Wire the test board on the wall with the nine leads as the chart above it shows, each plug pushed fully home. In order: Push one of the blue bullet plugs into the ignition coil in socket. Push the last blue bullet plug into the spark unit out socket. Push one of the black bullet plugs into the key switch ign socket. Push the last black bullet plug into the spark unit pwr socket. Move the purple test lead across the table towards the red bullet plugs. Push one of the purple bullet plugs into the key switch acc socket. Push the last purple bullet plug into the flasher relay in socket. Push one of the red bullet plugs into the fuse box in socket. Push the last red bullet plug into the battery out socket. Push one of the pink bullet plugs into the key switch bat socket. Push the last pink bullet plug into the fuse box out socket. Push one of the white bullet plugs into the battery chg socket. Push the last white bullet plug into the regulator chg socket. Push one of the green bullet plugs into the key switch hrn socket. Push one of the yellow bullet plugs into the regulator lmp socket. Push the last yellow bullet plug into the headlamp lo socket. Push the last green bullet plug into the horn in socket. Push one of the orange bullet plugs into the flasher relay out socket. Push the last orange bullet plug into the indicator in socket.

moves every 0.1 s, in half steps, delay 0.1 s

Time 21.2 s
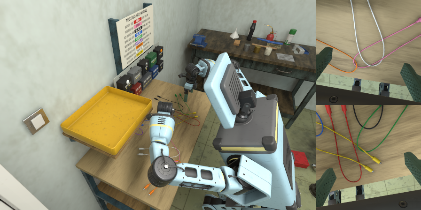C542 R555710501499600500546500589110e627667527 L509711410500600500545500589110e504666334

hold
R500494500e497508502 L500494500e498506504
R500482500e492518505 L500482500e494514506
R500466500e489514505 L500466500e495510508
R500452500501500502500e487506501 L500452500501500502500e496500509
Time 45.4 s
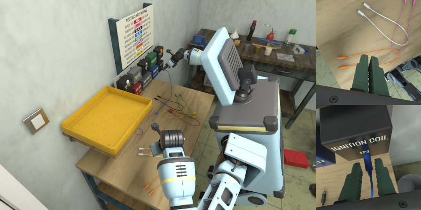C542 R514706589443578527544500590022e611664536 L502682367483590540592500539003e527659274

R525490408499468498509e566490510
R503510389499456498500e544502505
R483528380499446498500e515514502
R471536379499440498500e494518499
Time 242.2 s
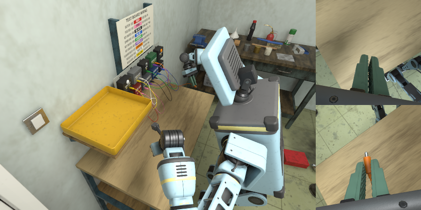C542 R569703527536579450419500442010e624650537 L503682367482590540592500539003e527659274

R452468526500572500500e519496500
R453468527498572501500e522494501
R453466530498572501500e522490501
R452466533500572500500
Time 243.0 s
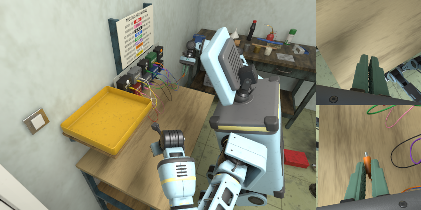C542 R547688541470579446413500548010e634648537 L503682367483590540592500539003e527659274

R460472549500572500500e522488498
R461472551500572500500
R463476554498572501500
R467478556498570501500
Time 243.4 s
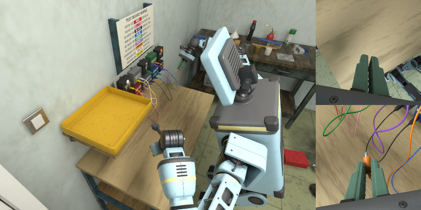C542 R539682550449579465444500583010e637646537 L503682367482590540592500539003e527659274

R468480558498572501500
R471482559500572500500e493494500
R472482560500572500500e481492500
R471486563500570500500e473490498
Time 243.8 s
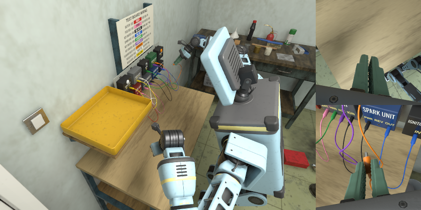C542 R532678563438579496493500600010e638645536 L503682367482590540592500539003e527659274

R465488565500564500500e451484498
R458496560500554500500
R452504547500534500500
R455512531
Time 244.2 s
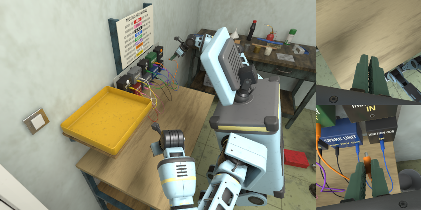C542 R524676577444578526542500591010e625641535 L503682367482590540592500539003e527659274

R474510514
R492504505
hold
hold
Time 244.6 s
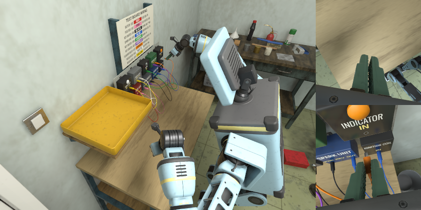C542 R519677580444579527544500590010e620641535 L503682367482590540592500539003e527659274

hold
hold
hold
hold
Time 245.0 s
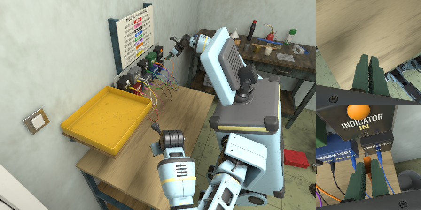C542 R519677580444579527544500590010e620641535 L503682367483590540592500539003e527659274

R498500501
R490498511499500498500
R481496522
R476496522499500498500
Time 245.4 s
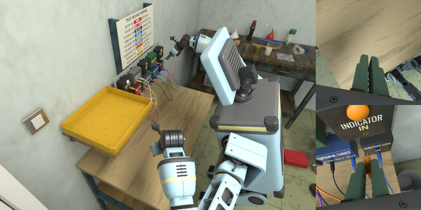C542 R518677582445579527544500590010e617641534 L503682367482590540592500539003e527659274

R476498518
R481498512
R484498508
R484500508
